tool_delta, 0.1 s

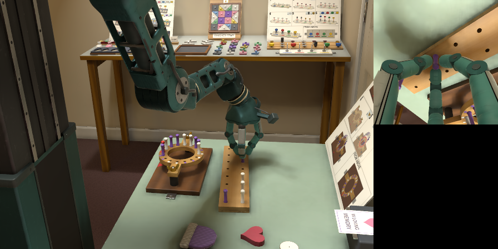R 130 545 1056, 0 100 0, -95 0 -32, 12, tips 0 -15 152, 13 7 152, -12 7 153. Base. Camera 595, -2 40 92, 100 5 0

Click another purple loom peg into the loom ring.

R501500505500500500492t500504500i496498500m504498500 B500500500
